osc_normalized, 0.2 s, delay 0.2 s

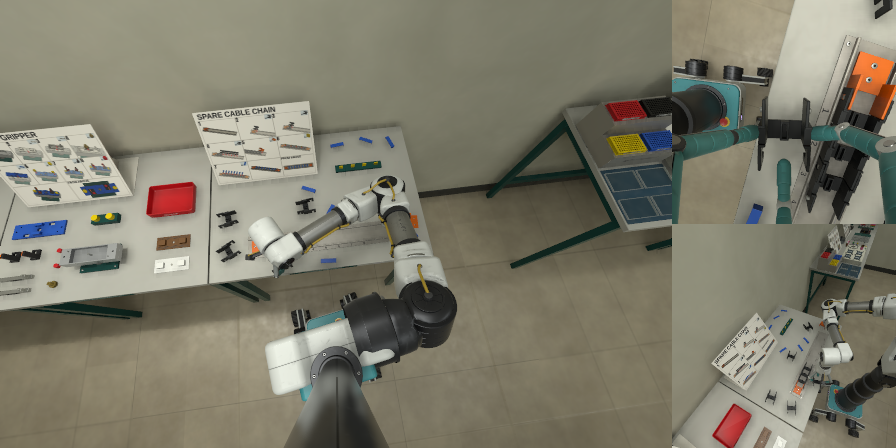R 332 88 64, 0 0 -100, 92 -39 0, 46, tips 0 -35 199, 29 20 199, -16 9 196. Base. Camera 34 -20 1096, 35 -10 -93, -28 -96 0

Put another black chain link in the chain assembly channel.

[0.061, -0.096, 0.019, 0.012, -0.002, 0.654, 0.65, 0.000, 0.000, 0.000, 0.000, 0.000, 0.000, 0.000, 0.000, 0.000, 0.000, 0.000, 0.000]
